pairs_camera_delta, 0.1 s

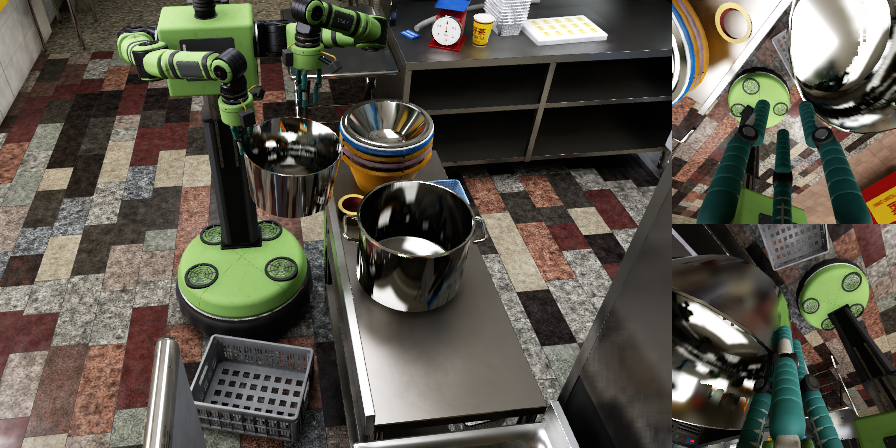R -232 -193 1502, 5 73 68, -100 9 -3, 8. L -76 -330 1567, -3 83 55, -19 54 -82, 33. Camera 1999, 1 -75 -67

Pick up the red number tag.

R: position x=+2 y=-2 z=-2 rotation rx=-0.1 ry=+0.8 rz=-1.1 grip=-8 | L: position x=+35 y=-4 z=+6 rotation rx=+0.7 ry=-4.8 rz=-4.4
